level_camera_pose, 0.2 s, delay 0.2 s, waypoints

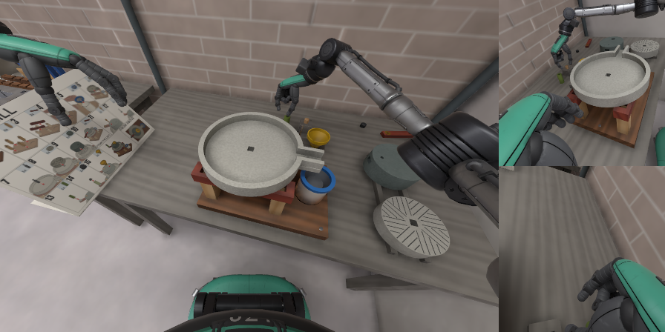R 126 359 531, -8 99 -14, -64 6 77, 19, tips 15 23 125, 15 70 125, 6 44 74, -10 40 66, -21 39 59. L -313 196 292, 27 91 -32, -85 7 -52, 88, tips 15 5 125, 21 -98 126, 4 -98 125, -13 -99 122, -27 -98 106. Base. Head 0 42. Camera 512, 0 80 60, 100 0 0
R531590383492599486436506577019t500500500i500500500m500500500r500500500l500500500 L422549323527591468415507448088t500500500i500500500m500500500r500500500l500500500 B500500500 E500500

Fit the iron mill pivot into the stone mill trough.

R535595379499600496418501558019i499500500 L419551322524595483407518467087m500501500l500499499 E501500
